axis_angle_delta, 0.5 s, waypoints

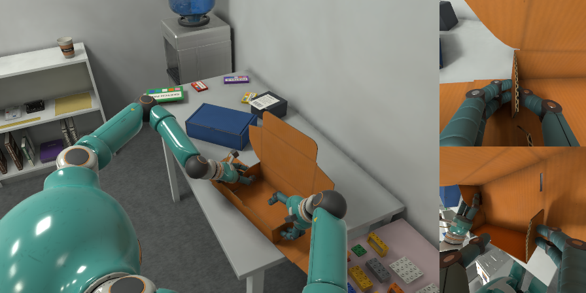R 557 -108 83, -5 64 -77, 5 -76 -64, 75, tips 0 -46 146, 12 47 146, -12 45 147. L 614 127 25, 83 -2 -55, -1 -100 3, 0, tips 0 8 145, 12 -7 146, -12 -7 146. Base. Camera 119 -612 855, 36 70 -62, 87 -49 -4

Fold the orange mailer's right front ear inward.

right position: -1.5 5.2 -0.2; rotation: 0.22 -0.73 -0.65 0.2; gripper: 7.5; thumb: 0.0 0.0 0.0; index: 0.0 -0.1 0.0; middle: 0.0 0.0 0.0
left position: -0.1 0.1 -0.9; rotation: 0.27 0.95 -0.12 0.7; thumb: 0.0 -1.3 -0.6; index: 0.0 1.0 -0.4; middle: 0.0 0.9 -0.5
base: 0.0 0.0 0.0
